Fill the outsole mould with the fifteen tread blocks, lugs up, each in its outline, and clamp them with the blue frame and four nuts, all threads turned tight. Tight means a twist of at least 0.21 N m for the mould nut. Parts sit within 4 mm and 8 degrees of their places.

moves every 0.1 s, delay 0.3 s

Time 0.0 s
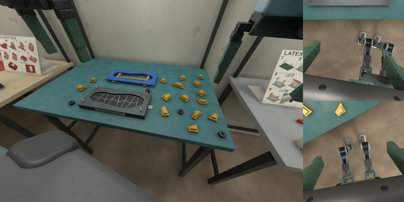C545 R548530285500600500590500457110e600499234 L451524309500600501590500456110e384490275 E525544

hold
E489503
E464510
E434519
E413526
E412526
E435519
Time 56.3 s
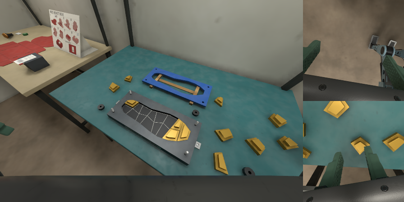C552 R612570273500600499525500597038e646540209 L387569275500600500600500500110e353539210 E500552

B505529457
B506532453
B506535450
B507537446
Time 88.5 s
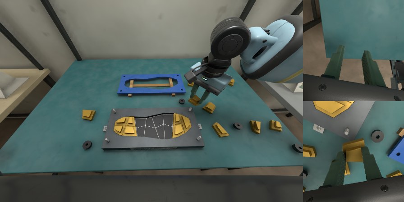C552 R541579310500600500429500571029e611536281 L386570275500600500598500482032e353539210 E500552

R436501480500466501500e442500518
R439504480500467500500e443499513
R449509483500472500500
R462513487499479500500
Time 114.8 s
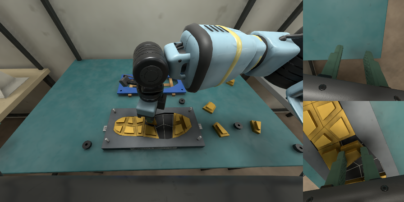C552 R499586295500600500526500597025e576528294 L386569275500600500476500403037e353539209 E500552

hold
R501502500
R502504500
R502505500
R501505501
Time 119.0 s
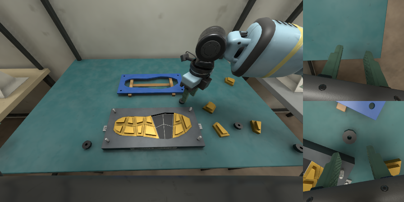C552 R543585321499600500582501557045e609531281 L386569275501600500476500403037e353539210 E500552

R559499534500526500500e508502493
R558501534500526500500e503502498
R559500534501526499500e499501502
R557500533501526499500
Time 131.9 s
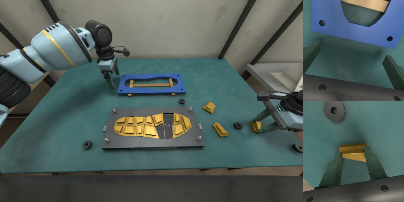C552 R605595290500600501520500598037e645542224 L453589351500600500502500400110e405543291 E500552

R449467497500490500500e491485536 Le500499500
R437480496500488500500e486484546
R432492495500487499500e480486554
R430497496500487500500e473486558
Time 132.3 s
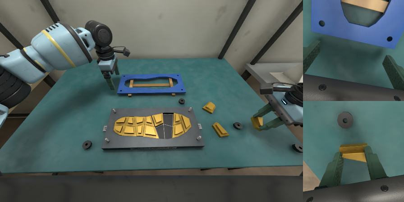C552 R597585289500600500514500599037e644540229 L453589351500600500502500400110e405543291 E500552

R428500495499486501500e464485561
R429500495499486501500
R429500496500486501500
R429501496500486501500e442489553
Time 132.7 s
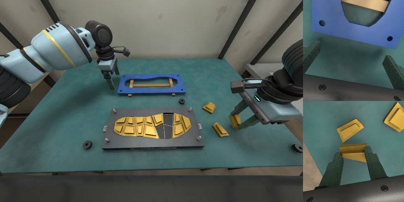C552 R569579288501600500496500600037e636533252 L453589351500600500502500400110e405542291 E500552

R429502496500487501500
R431503496500487500500
R440508496500489501500
R453514497500491501500
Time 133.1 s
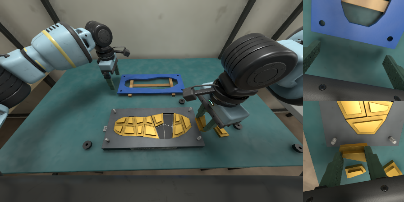C552 R539579285501600499475501597037e615528277 L453589351500600500502500400110e405543291 E500552

R472514499500495501500e472505511
R487511500e487504505
R496505500500499501500e497502501
R499502500
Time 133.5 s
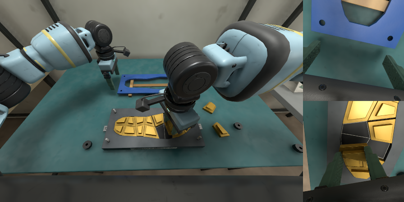C552 R514583284501600499459501591037e590528291 L453589351500600500502500400110e406542291 E500552

hold
hold
hold
hold
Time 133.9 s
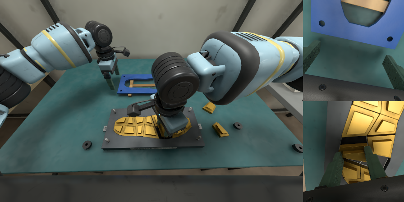C552 R510586283500600499457501590037e587529292 L453589351500600500502500400110e405543291 E500552

R500501500
R500502500500501500500
R501503500
R501503501
R500504501
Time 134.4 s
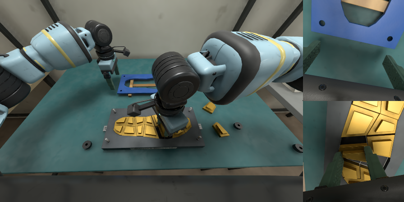C552 R510586284500600499457501590037e587529292 L453589351500600500502500400110e405542291 E500552

R500505500
R500505499
R500505500
R498504500
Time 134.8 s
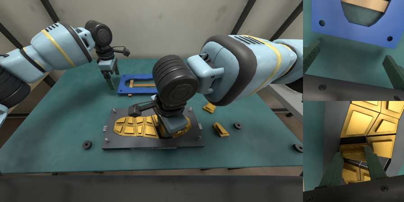C552 R510587284500600499458501591037e587530292 L453589351500600500502500400110e405542291 E500552

R496502499
R496501499
R496501499
R496501499
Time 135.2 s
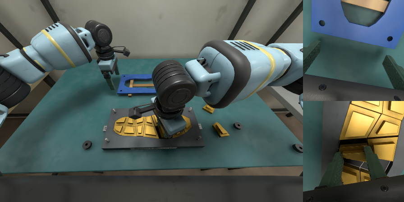C552 R510590284500600499458501591037e586531292 L453589351500600500502500400110e405542291 E500552

R496501500
hold
R499500500501500500500
hold
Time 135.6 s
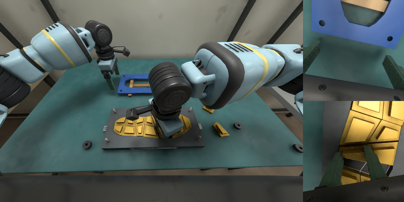C552 R508590283500600499458501591037e585532293 L453589351500600500502500400110e405542291 E500552

hold
R500500501500500500510
R500500501500500500506
R500500500
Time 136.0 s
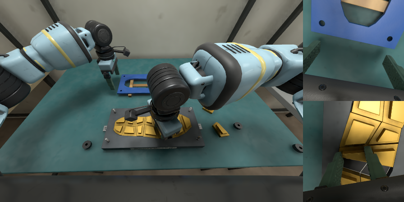C552 R508591283500600500458501591037e584532293 L453589351500600500502500400110e405542291 E500552

hold
hold
hold
R500495500
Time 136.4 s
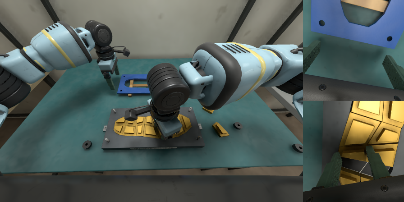C552 R508591283500600500458501591043e584532293 L453589351500600500502500400110e405542291 E500552

R501490500500502500500
R505488500500508500500
R510489501500516500510
R516493502500528500500e517490493
R522497502500538500500
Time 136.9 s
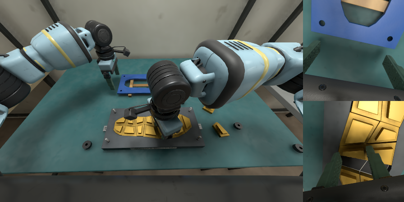C552 R508589283500600500459500591043e584530293 L453589351500600500502500400110e405542291 E500552

R526500501501543500500
R527500501501545500500
R528500502500546500500
R527500502500546500500e526495485
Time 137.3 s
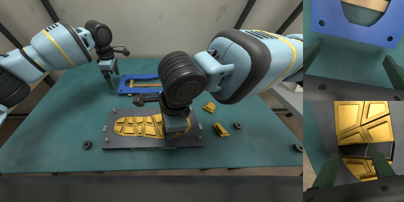C552 R515585284500600499497501600053e591527290 L453589351500600500502500400110e405542291 E500552

R528500502500547499500e525494484
R528500502500547499500e526496483
R527501502500546500500e525499482
R527500502501546500500
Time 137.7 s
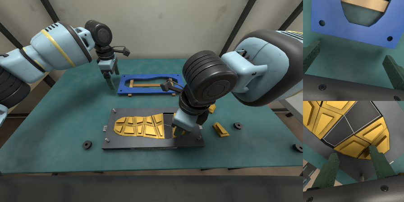C552 R526586285499600500560501580053e603526284 L453589351500600500502500400110e405542291 E500552

R527500501501546499500
R527500501500546499500
R528500502500547499500e523499478
R528500502501546500500
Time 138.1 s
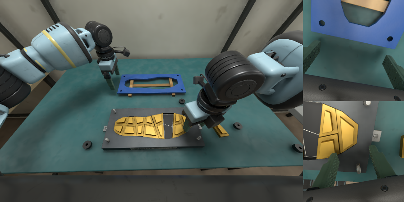C552 R538586285499600500597501523053e615525276 L453589351500600500502500400110e405543291 E500552

R527500502501546500500
R527500502500546499500
R527500502500546499500e518502477
R526500502500545499500e516503478
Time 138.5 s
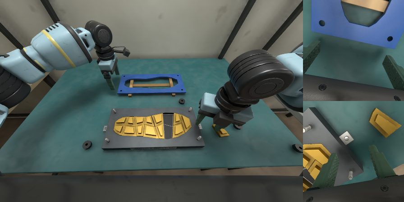C552 R550586286500600500590500455053e625526267 L453589351500600500502500400110e405542291 E500552

R521501501501537500500e512503481
R517504501500528500500
R510504501500517499500
R504504500500508499500
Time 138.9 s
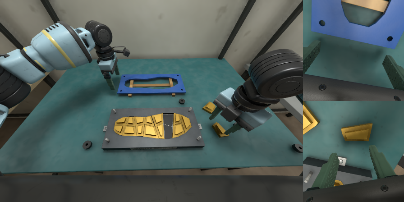C552 R562586287500600500542500409053e632528257 L453589351500600500502500400110e405543291 E500552

hold
R500501500
hold
hold
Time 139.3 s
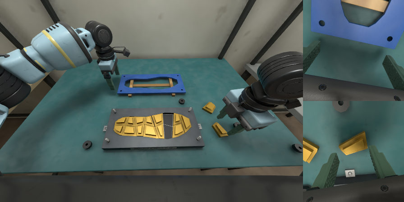C552 R566587287500600500514500401053e635529253 L453589351500600500502500400110e405543291 E500552

R500501500
R500503501
R501508501
R501512502
R500514501
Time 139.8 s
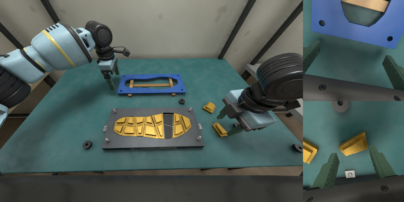C552 R566588287500600500514500401053e635529253 L453589351500600500502500400110e405543291 E500552

R500514500
R500510500
R500505500
R500502500
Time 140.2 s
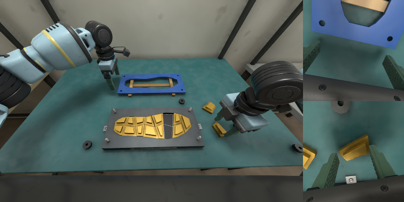C552 R567593288500600500514500401053e635531253 L453589351500600500502500400110e405543291 E500552

hold
hold
R500500500500500500477
hold
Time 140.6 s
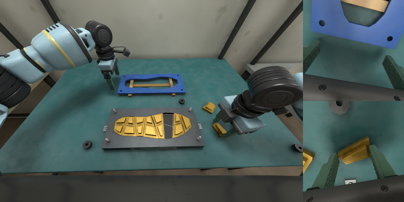C552 R567595288500600500514500401053e635533254 L453589351500600500502500400110e405543291 E500552

hold
hold
hold
hold
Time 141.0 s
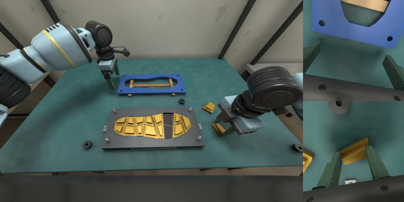C552 R567595288500600500514500401042e635533254 L453589351500600500502500400110e405543291 E500552

R499494500500499500500
R498486500500497500500
R493472500500489500500
R487462500500480500500
R479467499500470501500e486480514
R473479498499461501500e483484520
R471490498499456500500e480489524
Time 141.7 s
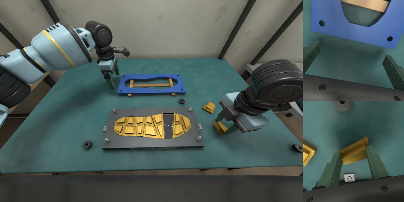C552 R565589288500600500521500402042e634530254 L453589351500600500502500400110e405543291 E500552

R470496499500455500500e479493525
R470499498500455501500e478497524
R470500498499455501500e479498523
R470500498499454500500e476499524
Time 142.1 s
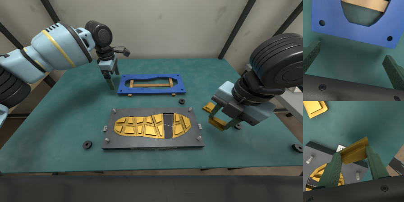C552 R555579287500600500569500427042e628524262 L453589351500600500502500400110e405543291 E500552

R471499498500455500500e475498522
R470500498499455500500e473499522
R470500498499455501500e473500520
R471500498499455501500
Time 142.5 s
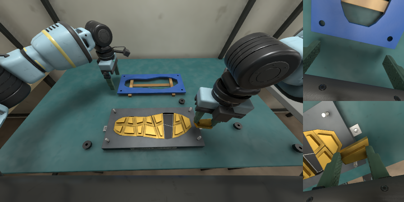C552 R542579286500600500599500486042e618522273 L453589351500600500502500400110e405542291 E500552

R471499498500455500500
R471501498500456500500
R472504498500457500500e473504515
R477509498499464500500e477505512
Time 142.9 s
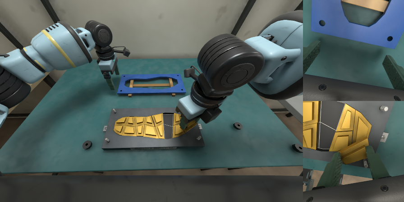C552 R529579285500600499586501551042e606523282 L453589351500600500502500400110e405542291 E500552

R483513499500474500500
R490513499500485501500
R496509500500494501500
R499504500500498500500
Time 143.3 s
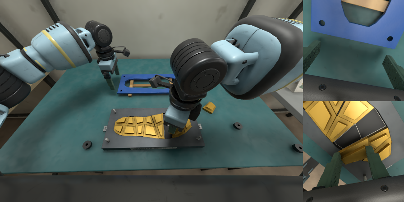C552 R518581285501600500541500591042e594525288 L453589351500600500502500400110e406542291 E500552

hold
hold
hold
R501500500
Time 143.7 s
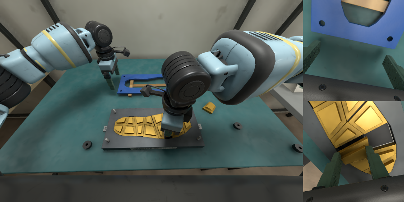C552 R515586284500600500527500596042e591528290 L453589351500600500502500400110e405543291 E500552

R501501500500501500500
R500503500
R500503500500501500500
R500504500
R500504500
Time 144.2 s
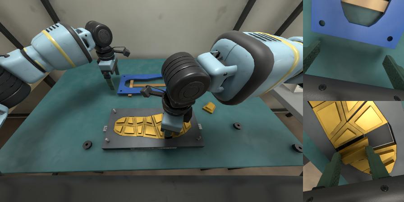C552 R515586285500600500528500596042e592528290 L453589351500600500502500400110e405543291 E500552

R500505500
R500505500
R500504499
R500503497
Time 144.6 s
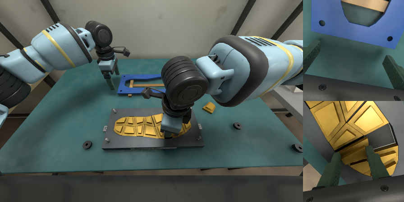C552 R515588285500600500529500596042e592529290 L453589351500600500502500400110e405543291 E500552

R500502496
R500502496
R500501497
hold
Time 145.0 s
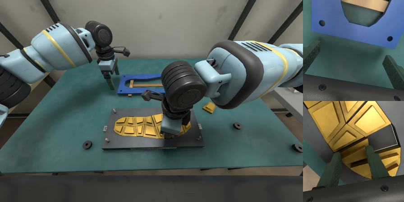C552 R515590284500600500529500596042e591531291 L453589351500600500502500400110e405543291 E500552

hold
R500500498
hold
R500499500500500500500
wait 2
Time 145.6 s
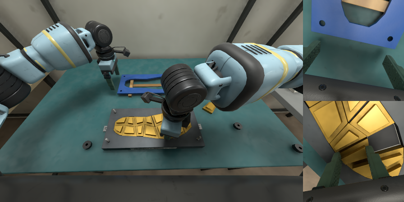C552 R515591283500600501529499596042e591531291 L453589351500600500502500400110e405543291 E500552

hold
R500500499500500500510
R500500499500500500506
hold
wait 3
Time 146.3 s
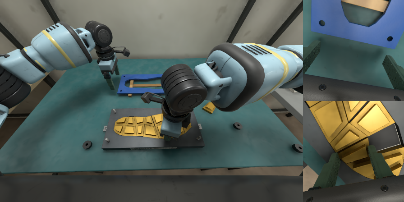C552 R515591283500600501529499596048e591531291 L453589351500600500502500400110e405543291 E500552

R501495500
R502489500499499500491
R509483503499495500500
R517482509499490500500
R529488516499484500500
R538496522500479500500
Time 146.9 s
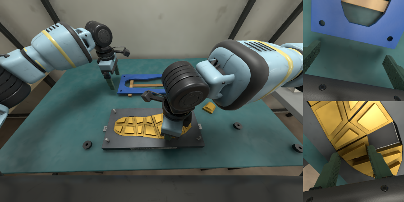C552 R515589283500600500528500596047e592530290 L453589351500600500502500400110e405543291 E500552

R545500525500475500500
R546500526499474500500e537507477
R547500526499473499500e534504476
R546500526500473499500
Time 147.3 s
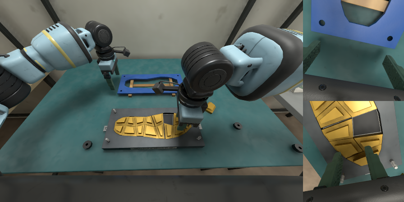C552 R527583290500600500506500600039e604530285 L453589351500600500502500400110e405543291 E500552

R546501526500473500500
R544503525500475500500
R536507520500479500500
R526510515500484499500
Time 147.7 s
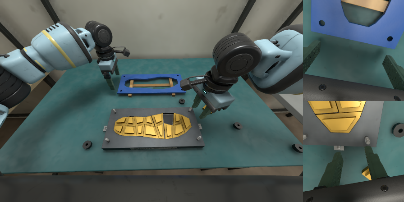C552 R547583301500600499468501595039e619533274 L453589351500600500502500400110e405543291 E500552

R515510509500491499500
R506508504500496500500
hold
R500502500
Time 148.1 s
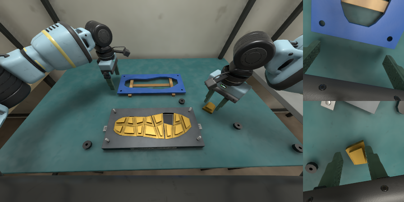C552 R563586309501600500440501580039e626537267 L453589351500600500502500400110e405543291 E500552

hold
hold
hold
R500501500
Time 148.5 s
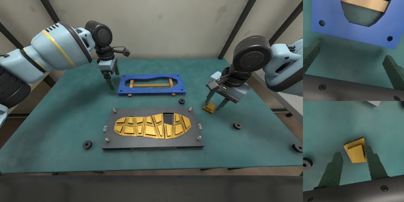C552 R564588310501600500437501578039e627538266 L453589351500600500502500400110e405543291 E500552

R500503501
R500507501
R500511501500499501500
R500513501e501502499
R500513500
R500508500
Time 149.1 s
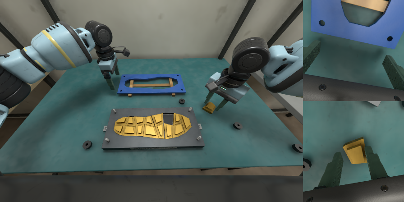C552 R564590311501600500437501578039e627539267 L453589351500600500502500400110e405543291 E500552

R500505500
hold
hold
R499500500501500500476
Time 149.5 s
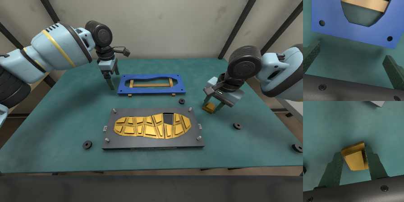C552 R564595311500600500437500577039e627540266 L453589351500600500502500400110e405543291 E500552

hold
hold
hold
hold
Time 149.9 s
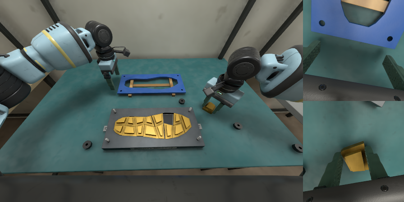C552 R564595311500600500437500577034e627540266 L453589351500600500502500400110e405543291 E500552

hold
R500494500500501500500
R499486499500504500500
R493472499500512500500
R485462497500520499500
R477466496501531499500e487481513
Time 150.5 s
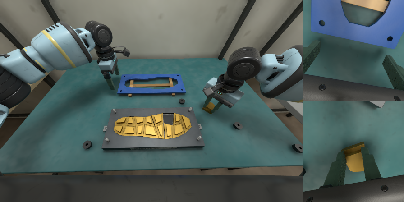C552 R564595311500600500437500578028e627540266 L453589351500600500502500400110e405543291 E500552

R472479494501540500500e484485515
R470491493500544500500e482490515
R470497493500545500500e481492516
R469499493501546500500e480493516
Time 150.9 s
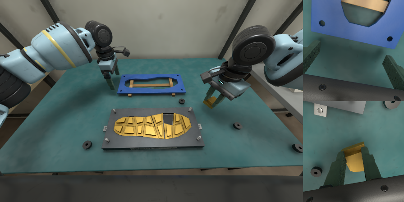C552 R558582310500600500463500593028e624534270 L453589351500600500502500400110e405543291 E500552

R469499493501547500500e478493516
R469500493501546500500e478492515
R469500493500546500500e476492515
R469498493500547500500e475490514
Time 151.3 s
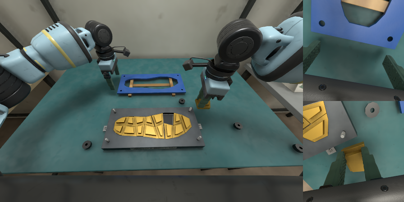C552 R545579307500600500528500596028e616530276 L453589351500600500502500400110e405542291 E500552

R469499493501547500500e476492513
R470501493501546500500e474491512
R471504493501544500500e475493511
R475508494500537500500e478498510
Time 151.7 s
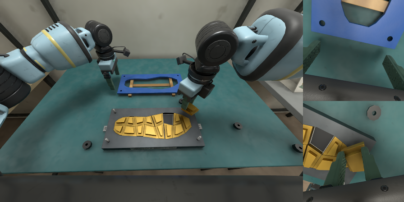C552 R532579304500600500582500557028e606527283 L453589351500600500502500400110e405542291 E500552

R482513496500528500500e483503508
R490512498500516500500e491501504
R496509499500507500500
R499504499
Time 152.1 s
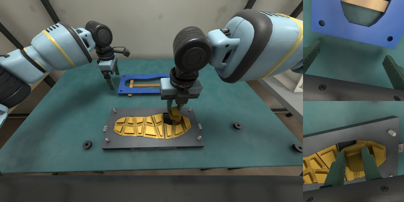C552 R520582301500600500600500498028e595525288 L453590351500600500502500400110e406543291 E500552

hold
hold
hold
hold
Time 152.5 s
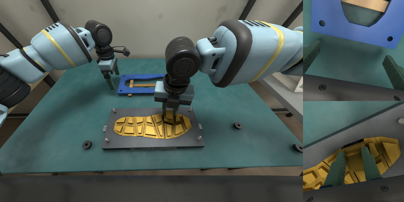C552 R517585300500600500599500483028e593525289 L453589351500600500502500400110e405542291 E500552

R500501501
R501502501
R501503500
R500503500
R500504500
R500505500
